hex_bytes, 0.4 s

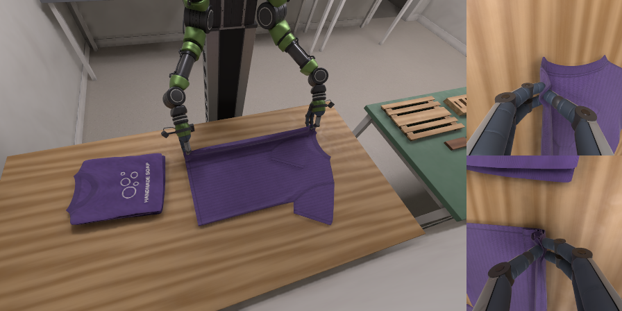R -144 799 518, 6 98 -20, -39 21 90, 0, tips 0 -10 144, 12 5 146, -12 6 146. L 458 800 698, 6 98 -21, 18 -21 -96, 0, tips 0 7 144, 12 -7 146, -12 -7 146. Base. Camera 1663, 6 84 53, 100 -8 0

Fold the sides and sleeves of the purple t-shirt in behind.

7E391B8CC8668117FFFFF8008008008008008008008008007DF6EC8C57C181480DFF4800800800800800800800800800800800800
